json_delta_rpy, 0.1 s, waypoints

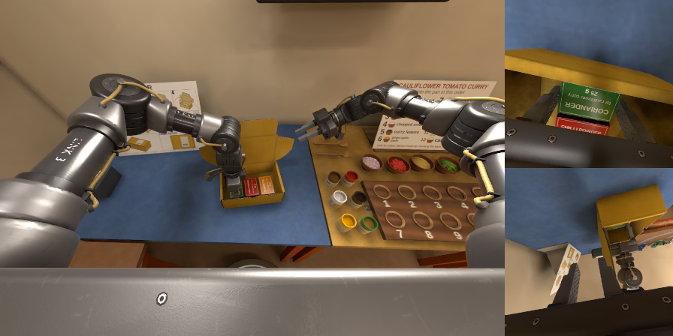R 606 -185 170, -12 86 -50, -99 -13 0, 30. L 455 69 20, 0 -1 -100, 99 13 0, 82. Base. Head 0 54. Camera 122 0 627, 58 0 -81, 0 -100 0

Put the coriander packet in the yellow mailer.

{"right": {"position": {"x": 0.5, "y": -0.8, "z": -0.4}}, "left": {"position": {"x": 0.2, "y": 0.4, "z": -1.4}, "rotation": {"roll": 0.3, "pitch": 0.0, "yaw": 0.0}, "grip": 0.66}}
